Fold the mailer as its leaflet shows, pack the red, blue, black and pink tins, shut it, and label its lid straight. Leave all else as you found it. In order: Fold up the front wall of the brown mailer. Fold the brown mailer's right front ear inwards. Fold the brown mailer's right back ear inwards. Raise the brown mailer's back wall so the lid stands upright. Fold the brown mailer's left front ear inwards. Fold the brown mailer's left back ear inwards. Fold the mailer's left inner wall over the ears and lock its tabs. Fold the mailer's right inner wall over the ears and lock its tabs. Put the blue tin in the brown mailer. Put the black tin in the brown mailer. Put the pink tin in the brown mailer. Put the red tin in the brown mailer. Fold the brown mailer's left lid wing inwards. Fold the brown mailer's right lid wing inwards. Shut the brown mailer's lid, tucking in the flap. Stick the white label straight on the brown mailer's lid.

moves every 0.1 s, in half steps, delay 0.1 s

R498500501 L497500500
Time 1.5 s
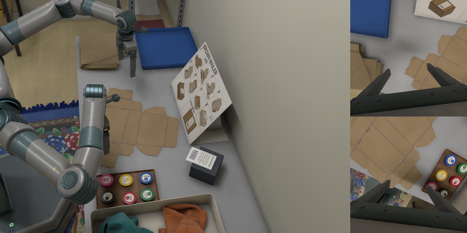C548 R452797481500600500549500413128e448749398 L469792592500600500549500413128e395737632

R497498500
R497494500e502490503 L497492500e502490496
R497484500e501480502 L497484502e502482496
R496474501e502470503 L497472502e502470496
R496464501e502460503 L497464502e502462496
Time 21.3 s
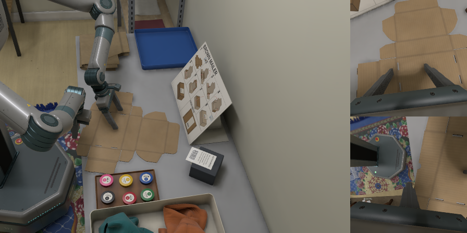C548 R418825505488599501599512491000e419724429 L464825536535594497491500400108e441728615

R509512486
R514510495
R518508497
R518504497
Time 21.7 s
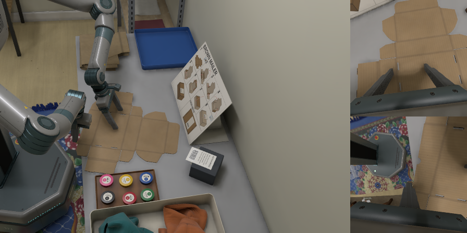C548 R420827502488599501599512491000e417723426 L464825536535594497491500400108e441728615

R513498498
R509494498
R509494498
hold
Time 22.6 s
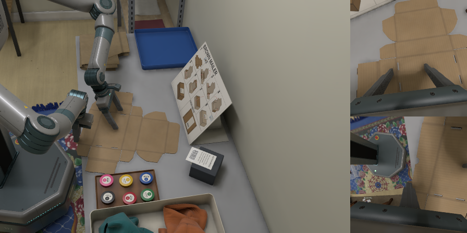C548 R421826502487599501599513491000e417723426 L464825536535594497492500400108e441728615

R520456497
R528450497499500496500e512454493
R530452497500500493500
R519464499499500488500
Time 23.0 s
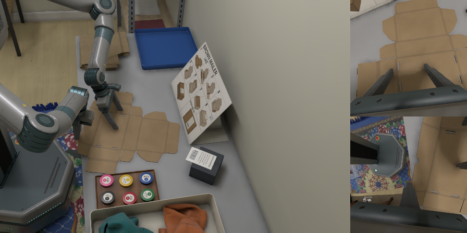C548 R423820501487599501599513491000e418719425 L464825536535593497492500400108e441728615

R500482500498500487500
R480510503499500486500
R462538503499500486500
R462560503499500488500
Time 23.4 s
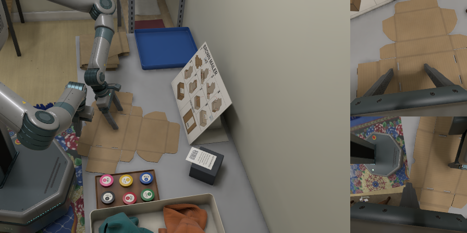C548 R424816501494600500599506491000e419716424 L464825536535594497492500400108e441728615

R474568502500500490500
R496556501
R512534499
R522504499
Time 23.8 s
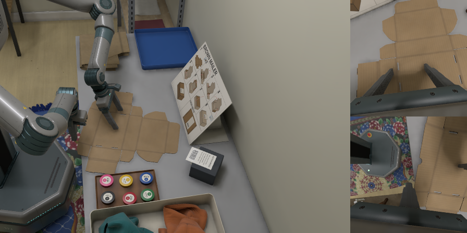C548 R419825502499600500600501491000e417723425 L464825536535594497492500400108e441728615

R523482498
R525468497
R525462497
R532460496499500498500
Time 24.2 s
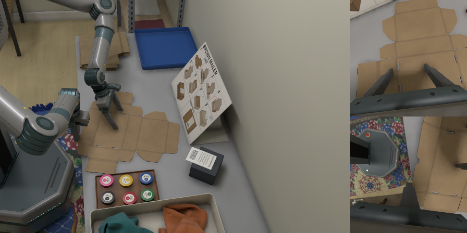C548 R422824502500600500600500491000e417722425 L464825536535594497492500400108e441728615

R538462494e513458498
R545468494e514458499
R551472495502500499500
R558482494510500497500 L497534502500504503500
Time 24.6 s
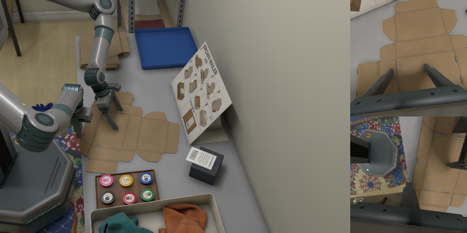C548 R426818501499600500600501491000e418717424 L465825536535593497492500400108e441728615

R567492493519500496500
R570500493526500495500
R570508490529500496500
R563512491529500496500
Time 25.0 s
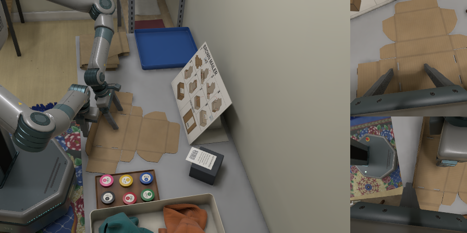C548 R434815500500600508600501491000e417714420 L465825536535593497492500400108e441728615

R556520491528500494500
R545526494521502495500
R535526494515502496500
R522520496
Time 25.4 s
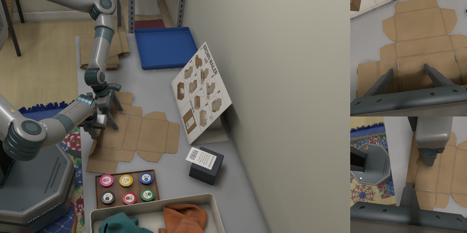C548 R443816500502597523600500491000e412716414 L465825536535594497492500400108e441728615

R508512497
R476494491
R442482483e475482466
R413486470e459486451
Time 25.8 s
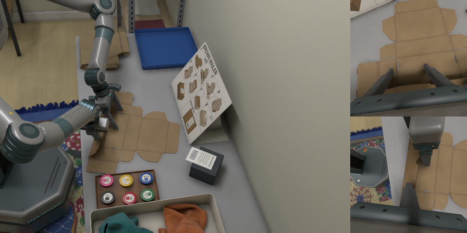C548 R445817499502596526600500491000e410717413 L465825536535594497492500400108e441728615

R405500459e450490445
R424522442
R459534431
R500526436
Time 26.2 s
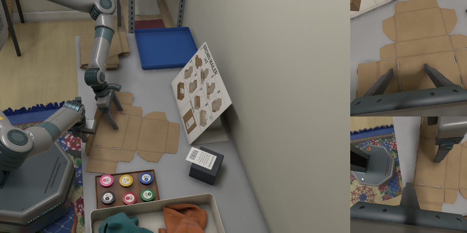C548 R431816494503597526600499490000e403715405 L465825536535594497492500400108e441728615

R535508449
R557490473
R568482492503500500500
R569480519
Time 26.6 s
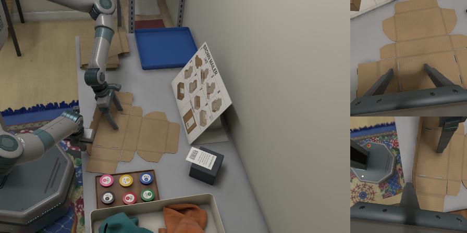C548 R433818485503597526600500490000e399714401 L465825536535594497492500400108e441728615

R564482540504500499500
R550488557504500499500
R534494569506500498500e540502540
R515502574509500498500e533510538
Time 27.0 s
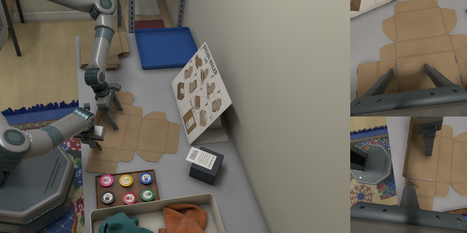C548 R443815489502596528600500491000e404713405 L465825536535594497492500400108e441728615

R494512576509500498500e527514533
R473524575512500499500e513528525
R458532568512500499500
R463528550
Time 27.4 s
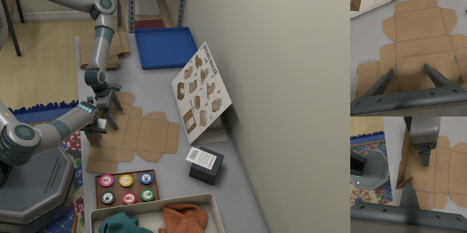C548 R444816500503595532600500491000e409715411 L465825536535594497492500400108e441728615

hold
hold
R503506500498504501500
R539506479490522507500
